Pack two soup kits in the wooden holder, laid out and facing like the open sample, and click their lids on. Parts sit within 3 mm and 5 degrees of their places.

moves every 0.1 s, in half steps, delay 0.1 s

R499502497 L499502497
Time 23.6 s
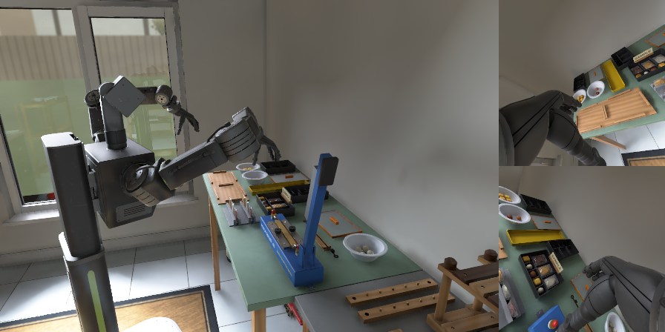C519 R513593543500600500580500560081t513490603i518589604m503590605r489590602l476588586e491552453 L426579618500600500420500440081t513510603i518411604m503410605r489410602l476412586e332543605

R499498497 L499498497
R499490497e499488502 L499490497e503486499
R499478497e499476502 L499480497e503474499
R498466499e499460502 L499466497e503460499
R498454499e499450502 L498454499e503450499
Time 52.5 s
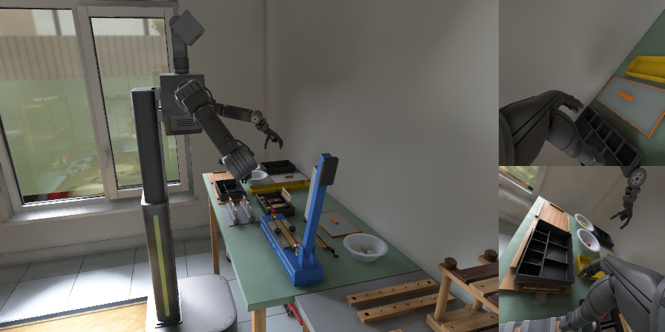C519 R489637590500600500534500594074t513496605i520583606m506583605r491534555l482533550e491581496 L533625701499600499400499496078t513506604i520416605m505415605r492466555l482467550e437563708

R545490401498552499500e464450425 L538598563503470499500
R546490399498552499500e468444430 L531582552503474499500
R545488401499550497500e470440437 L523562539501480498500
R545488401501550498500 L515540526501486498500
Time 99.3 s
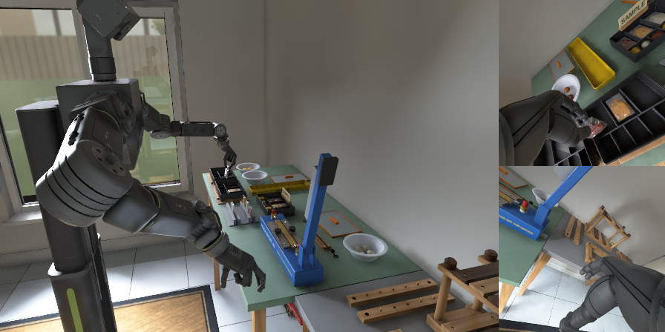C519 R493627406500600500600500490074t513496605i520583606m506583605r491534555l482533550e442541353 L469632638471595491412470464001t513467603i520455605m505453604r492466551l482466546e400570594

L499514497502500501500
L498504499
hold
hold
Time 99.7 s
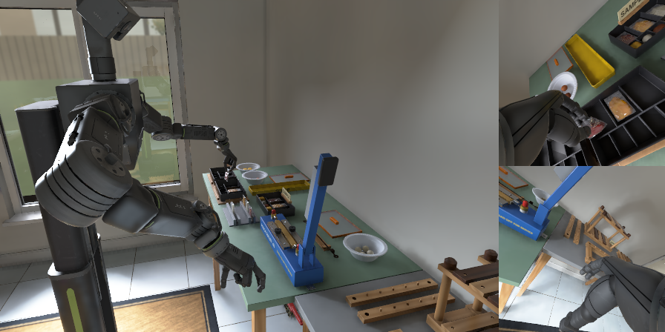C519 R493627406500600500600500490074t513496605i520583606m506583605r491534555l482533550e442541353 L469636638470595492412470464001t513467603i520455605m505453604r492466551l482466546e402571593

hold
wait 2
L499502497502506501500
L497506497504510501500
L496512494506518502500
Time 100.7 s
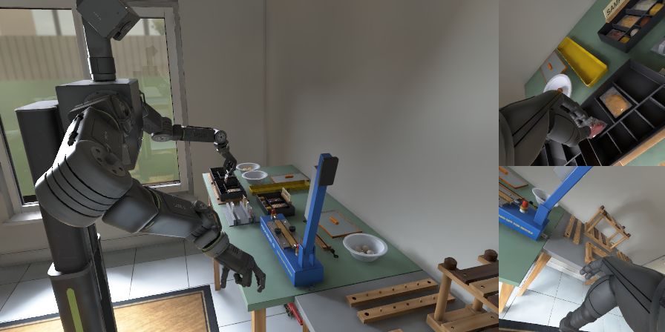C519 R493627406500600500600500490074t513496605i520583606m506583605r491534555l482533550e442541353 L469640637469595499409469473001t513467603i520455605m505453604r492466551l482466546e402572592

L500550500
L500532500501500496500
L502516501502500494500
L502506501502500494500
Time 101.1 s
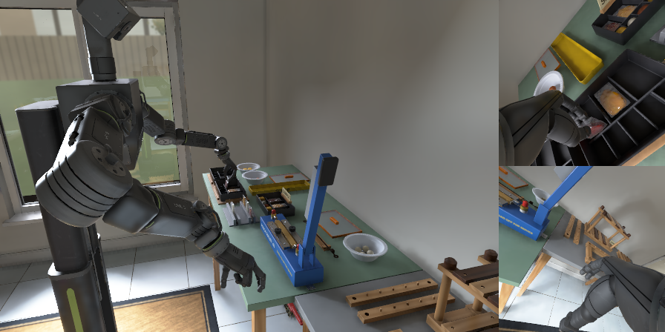C519 R493627406500600500600500490074t513496605i520583606m506583605r491534555l482533550e442541353 L469647637469595499408470474001t513467603i520455605m505453604r492466551l482466546e406575590

hold
hold
hold
L504506501503500491500t500499500
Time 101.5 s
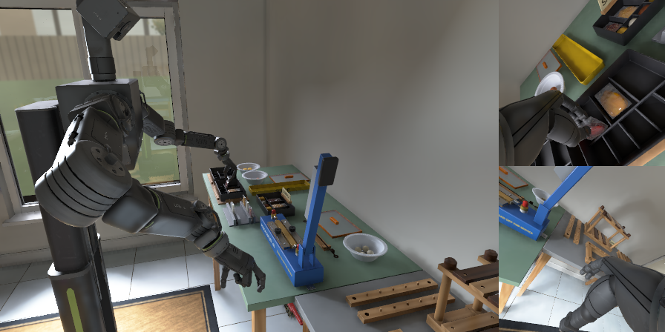C519 R493627406500600500600500490074t513496605i520583606m506583605r491534555l482533550e442541353 L469647637471596500408472474001t513467603i520455605m505453604r492466551l482466546e405575589

L509508503504500480500t500502501i500498500m500498501r500500501l501500501
L513512504507500473500t500507501i500493500m500494501r500500502l500500501
L513512504508500471500t500510501i500489500m500491501r500500504l500500502
L512514502507500473500t500510500
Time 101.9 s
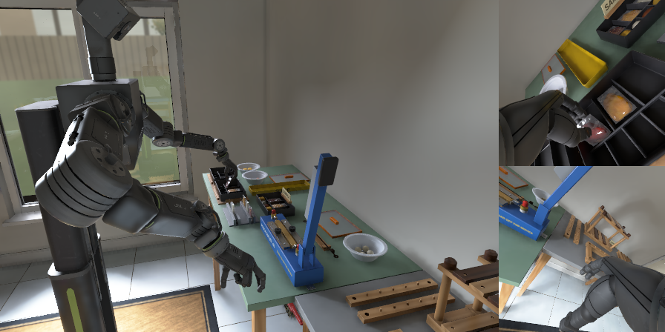C519 R493627406500600500600500490074t513496605i520583606m506583605r491534555l482533550e442541353 L471649637480598502405482474008t513471604i520451605m505449605r492466552l482466547e403577589

L512514502506500475500t500506500
L508512503504500480500l500500501
hold
L502504501503500492500
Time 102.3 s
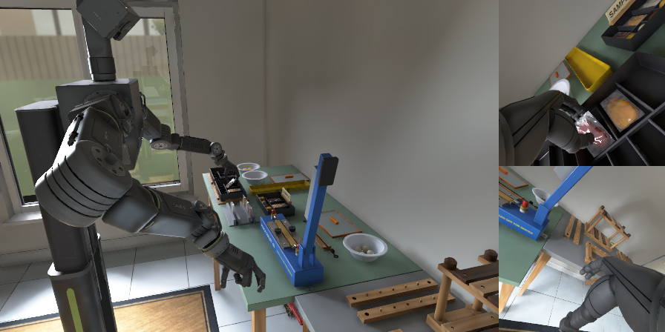C519 R493627406500600500600500490074t513496605i520583606m506583605r491534555l482533550e442541353 L474650638493600506404495473022t513478604i520444605m505444605r492466555l482466549e401579588

L502500501l501501501
L502498501
L502496501500500500500
L504494501
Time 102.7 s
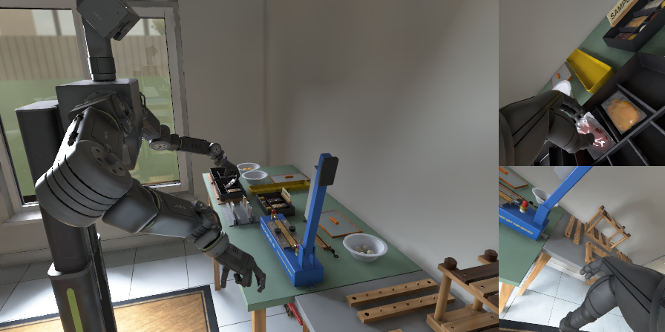C519 R493627406500600500600500490074t513496605i520583606m506583605r491534555l482533550e442541353 L474650638495600506404497473022t513478604i520444605m505444605r492466555l482467550e400580587

L504490501
L502480501
L497470501
L486460504495500496500
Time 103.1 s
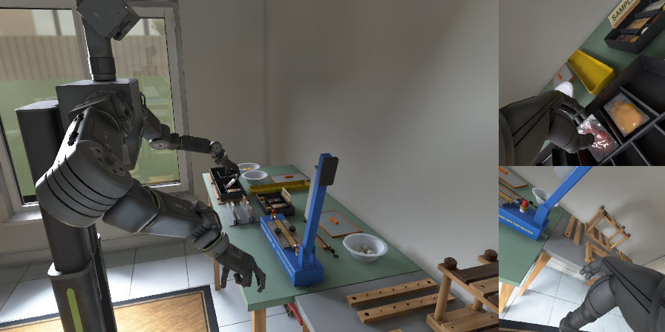C519 R493627406500600500600500490074t513496605i520583606m506583605r491534555l482533550e442541353 L475648638495600506404497473022t513478604i520444605m505444605r492466555l483467550e400579588

L472458509492502493500
L467464510491502491500
L467474510491502491500
hold
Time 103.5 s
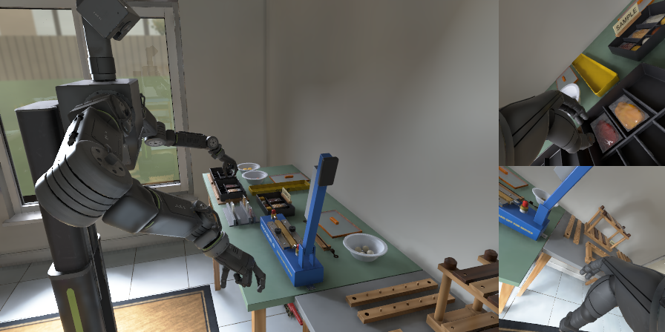C519 R493627406500600500600500490074t513496605i520583606m506583605r491534555l482533550e442541353 L471642639498600503403499474022t513478604i520444605m505444605r492466555l483467550e395576590

hold
L496500501
hold
hold
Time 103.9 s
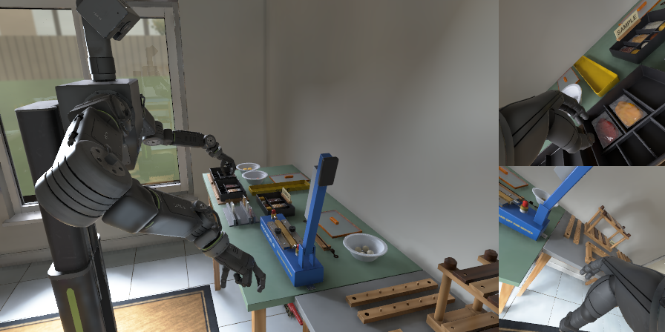C519 R493627406500600500600500490074t513496605i520583606m506583605r491534555l482533550e442541353 L470641640500600500403501474022t513478604i520444605m505444605r492466555l483467550e392576591

hold
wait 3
L501500484t500498500m500502499
L504500463t500496500i500501500m500503499r500500499l500500499e475490506
L505498434t500499500i501500500m500501500r500501500l500500501
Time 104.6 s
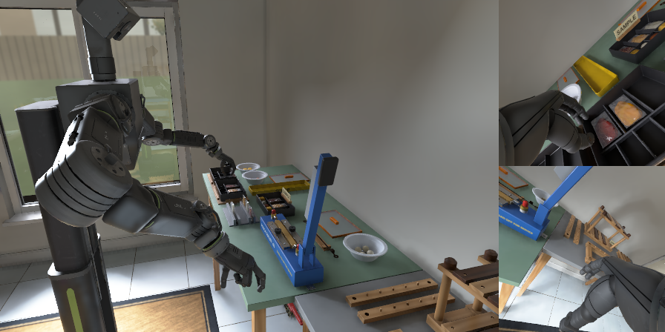C519 R493627406500600500600500490074t513496605i520583606m506583605r491534555l482533550e442541353 L470641639500600500403500474021t513478604i520444605m505444605r492466555l483467550e392576591

L508498408t500497500i500502500m500502500r500500499l500500499
L511498384498502499500t500501500i500501500m500499500r500500501l500500501
L513498365m500499500
L516496356i500499500
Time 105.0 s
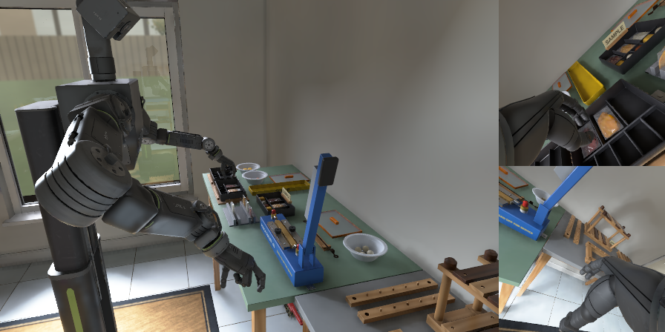C519 R493627406500600500600500490074t513496605i520583606m506583605r491534555l482533550e442541353 L471640625500600501403500475018t513476604i520445605m505446605r492466555l482467550e385574591

L516496351
L516496351
L516498351
L515496353
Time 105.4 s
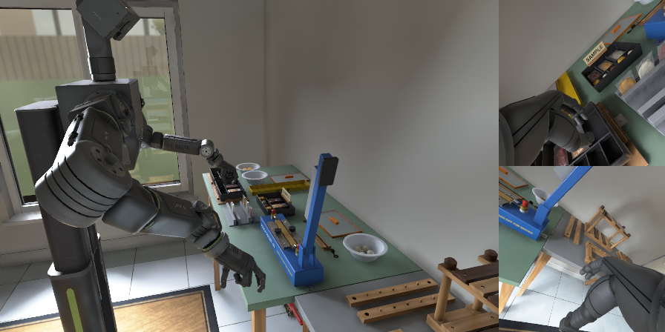C519 R493627406500600500600500490074t513496605i520583606m506583605r491534555l482533550e442541353 L474639601500600500403500475020t513477604i520444605m505445605r492466556l482467550e379578588

L514496355
L513496365
L513498380
L510498406
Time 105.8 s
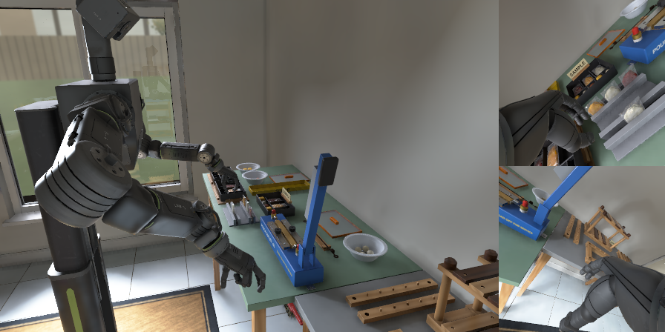C519 R493627406500600500600500490074t513496605i520583606m506583605r491534555l482533550e442541353 L476639578500600500403500475020t513477604i520444605m505445605r492466556l482467550e379586580

L508500433
L503500461
hold
hold
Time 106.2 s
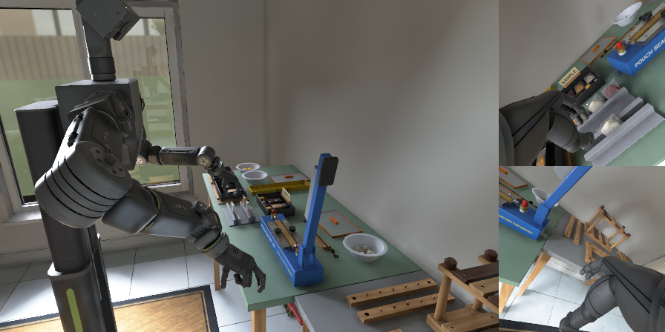C519 R493627406500600500600500490074t513496605i520583606m506583605r491534555l482533550e442541353 L478638567500600500403500475020t513477604i520444605m505445605r492466556l482467550e381592575

L498502499
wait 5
L501510490
L505520478
L508534469499498502500
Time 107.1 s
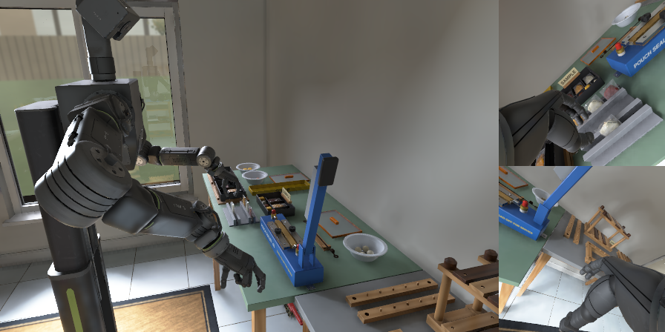C519 R493627406500600500600500490074t513496605i520583606m506583605r491534555l482533550e442541353 L478639567500600500403500475020t513477604i520444605m505445605r492466556l482467550e381592574

L508546469
L505548478
L502542488
L499526496
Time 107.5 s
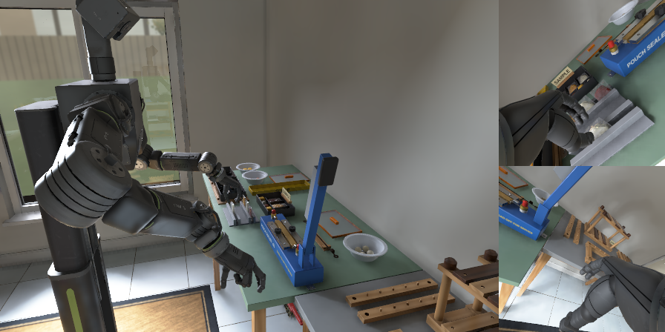C519 R493627406500600500600500490074t513496605i520583606m506583605r491534555l482533550e442541353 L479645562499600500403499474020t513477604i520444605m505445605r492466556l482467550e383596570

L498514499
hold
hold
hold
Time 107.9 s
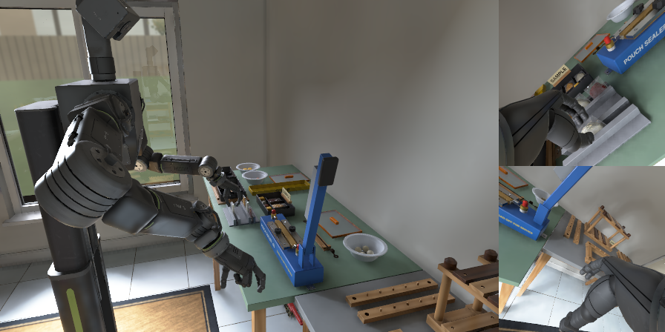C519 R493627406500600500600500490074t513496605i520583606m506583605r491534555l482533550e442541353 L479648561499600500403499474020t513477604i520444605m505445605r492466556l482467550e383597568

Lt500498500i500502500m500502500
Lt500496500i500504500m500504500
Li500504500m500504500
Lt500497500i500504500m500504500
Lt500497500i500504500m500505500
Lt500497500i500504500
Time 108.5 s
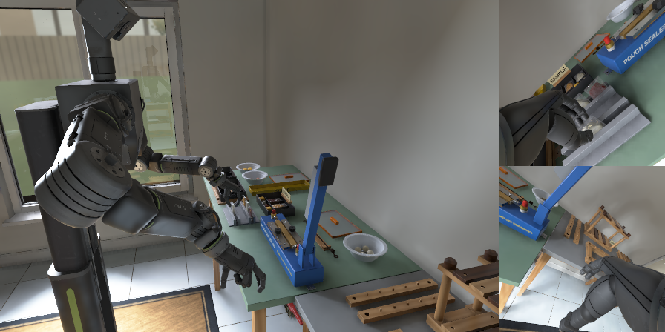C519 R493627406500600500600500490074t513496605i520583606m506583605r491534555l482533550e442541353 L479648561499600500403499474012t513473604i520448605m505449605r492466556l482467550e383597568

Lt500497500
hold
Lt500496499i500502499m500502499r500500498l500500498
hold
